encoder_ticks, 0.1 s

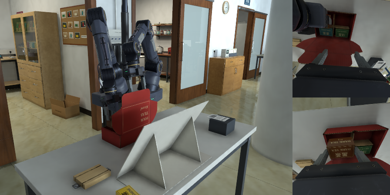R joints 14 9 -28 141 -10 7 -35, 275 -354 130, 24 0 -97, -1 100 -1, 83. L joints -74 57 -16 73 -9 62 66, 340 -247 264, 24 0 -97, -1 100 0, 88. Torso joints 580. Base. Camera 1168 -1071 538, -66 71 -26, 73 68 1
2207,2156,1729,3647,1938,2132,1655,83,1209,2701,1864,2881,1946,2754,2804,88,580,0,0,2048

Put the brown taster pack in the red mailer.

2273,2184,1789,3646,1975,2100,1621,77,1210,2702,1864,2880,1946,2755,2804,88,580,0,0,2048
